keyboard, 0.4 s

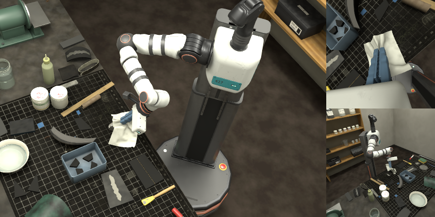R 21 1489 1010, -61 79 0, -1 -1 100, 2. Camera 1588, 10 80 59, 99 -12 0

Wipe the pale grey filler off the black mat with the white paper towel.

> r3 s10 q2 x2
